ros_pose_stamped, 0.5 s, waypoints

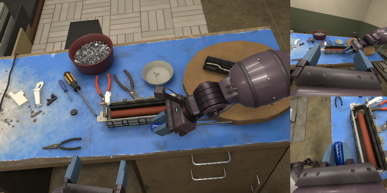R 636 -173 90, 54 56 -63, 72 -70 0, 24. L 610 37 234, 55 -84 0, -84 -55 0, 94. Camera 329 103 801, 47 -37 -80, -73 -67 -11
right_pose: {position: {x: 0.6363, y: -0.1733, z: 0.0905}, orientation: {x: -0.833, y: -0.351, z: -0.394, w: 0.168}}
right_gripper: {position: 0.0241}
left_pose: {position: {x: 0.6097, y: 0.0373, z: 0.2339}, orientation: {x: 0.623, y: -0.337, z: 0.621, w: 0.334}}
left_gripper: {position: 0.0940}

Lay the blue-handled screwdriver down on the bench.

right_pose: {position: {x: 0.6359, y: -0.1742, z: 0.0286}, orientation: {x: -0.835, y: -0.350, z: -0.394, w: 0.157}}
right_gripper: {position: 0.0000}
left_pose: {position: {x: 0.6094, y: 0.0372, z: 0.2345}, orientation: {x: 0.623, y: -0.337, z: 0.622, w: 0.335}}
